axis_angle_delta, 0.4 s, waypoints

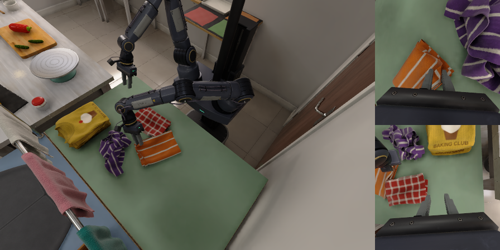R 418 -325 971, 32 12 -94, 2 -99 -11, 34. L 585 -65 833, 20 53 -82, 25 -84 -48, 21. Base. Camera 773 366 1747, -43 -29 -86, -65 75 7

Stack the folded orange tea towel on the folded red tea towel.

right position: -0.1 1.9 -0.2; gripper: 3.4
left position: 0.4 1.1 3.8; rotation: -0.78 0.15 -0.61 10.5; gripper: 2.7
base: 0.0 0.0 0.0
